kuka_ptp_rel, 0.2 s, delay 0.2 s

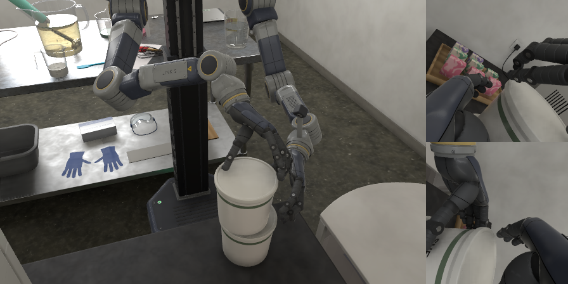R joints 13 69 -60 71 27 -61 -21, 706 -47 259, 60 -37 -71, 56 83 4, 96, tips 15 -12 123, 21 104 125, 4 105 125, -13 106 121, -28 104 103. L joints 5 43 -21 53 81 -33 14, 707 -21 190, 15 -97 -21, -99 -16 0, 96, tips 15 24 117, 21 -118 116, 4 -119 117, -12 -118 114, -28 -116 93. Torso joints 648. Camera 1203 -289 750, -76 23 -61, 30 96 0

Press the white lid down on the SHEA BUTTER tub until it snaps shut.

L: PTP_REL {A1 -0.70, A2 -0.33, A3 -0.43, A4 0.82, A5 -1.30, A6 0.96, A7 1.66}
L: SET_thumb({thumb_x 3.2, thumb_y 1.1, thumb_z -0.5})
L: SET_middle({middle_x -0.1, middle_y -1.0, middle_z -0.3})
